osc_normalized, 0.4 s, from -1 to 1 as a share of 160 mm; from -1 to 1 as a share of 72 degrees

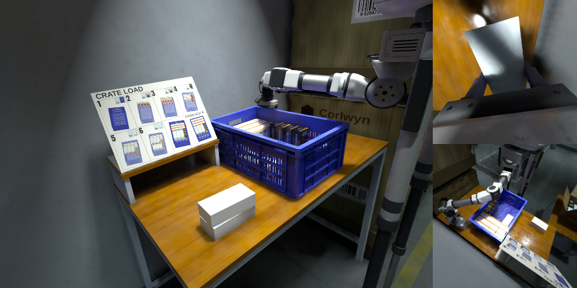R 864 -153 896, 0 0 -100, 97 22 0, 73. Base. Camera -34 890 1327, 75 -54 -39, -61 -79 -9

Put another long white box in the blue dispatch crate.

[-0.013, 0.014, 0.180, 0.000, 0.000, 0.000, -0.24, 0.000, 0.000, 0.000]
